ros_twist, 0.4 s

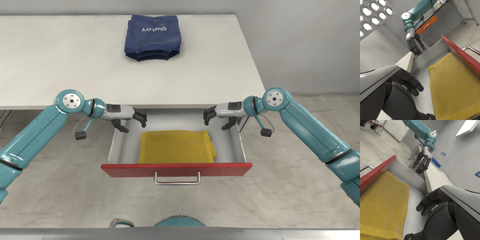R 481 -133 813, 5 21 -98, 27 94 22, 50, tips 15 14 124, 21 79 125, 4 80 125. L 470 169 813, 4 -21 -98, -29 93 -21, 51, tips 15 -14 124, 21 -80 125, 4 -79 125. Base. Head 0 56. Camera 138 0 1353, 56 0 -83, 0 -100 0

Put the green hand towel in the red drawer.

right_twist: {linear: {x: -0.022, y: -0.002, z: 0.047}, angular: {x: 0.04, y: -0.04, z: -0.05}}
right_gripper: {position: 0.052}
right_thumb: {thumb_x: 0.000, thumb_y: -0.003, thumb_z: 0.000}
right_index: {index_x: 0.000, index_y: 0.004, index_z: 0.000}
right_middle: {middle_x: 0.000, middle_y: 0.003, middle_z: 0.000}
left_twist: {linear: {x: -0.018, y: 0.000, z: 0.047}, angular: {x: -0.02, y: -0.07, z: 0.06}}
left_gripper: {position: 0.051}
left_thumb: {thumb_x: 0.000, thumb_y: 0.000, thumb_z: 0.000}
left_index: {index_x: 0.000, index_y: 0.000, index_z: 0.000}
left_middle: {middle_x: 0.000, middle_y: 0.000, middle_z: 0.000}
cmd_vel: {linear: {x: 0.000, y: 0.000}, angular: {z: 0.000}}
head: {pan: 0.00, tilt: 0.00}
